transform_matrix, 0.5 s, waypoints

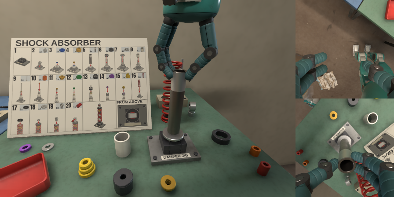R 353 -274 207, 4 0 -100, 94 33 4, 20, tips 0 -17 145, 12 18 146, -12 21 146. L 319 301 311, 0 0 -100, 0 -100 0, 60, tips 0 39 145, 12 -38 146, -12 -38 146. Base. Head -38 25. Camera 181 -56 272, 72 -56 -42, -61 -79 0
right matrix: -0.332 0.943 0.038 0.353 0.943 0.332 0.000 -0.274 -0.013 0.036 -0.999 0.207; gripper: 0.020; thumb: 0.000 -0.017 0.145; index: 0.012 0.018 0.146; middle: -0.012 0.021 0.146
left matrix: 1.000 -0.001 0.000 0.319 -0.001 -1.000 0.001 0.301 0.000 -0.001 -1.000 0.311; gripper: 0.060; thumb: 0.000 0.039 0.145; index: 0.012 -0.038 0.146; middle: -0.012 -0.038 0.146
base: 0.000 0.000 0.000
head: -0.658 0.431

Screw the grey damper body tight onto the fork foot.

right matrix: 0.589 0.807 0.046 0.353 0.808 -0.589 -0.001 -0.272 0.026 0.037 -0.999 0.208; gripper: 0.005; thumb: 0.000 0.005 0.135; index: 0.012 -0.003 0.137; middle: -0.012 0.001 0.139
left matrix: 1.000 -0.001 0.006 0.319 -0.001 -1.000 -0.002 0.301 0.006 0.002 -1.000 0.311; index: 0.012 -0.038 0.147; middle: -0.012 -0.038 0.147
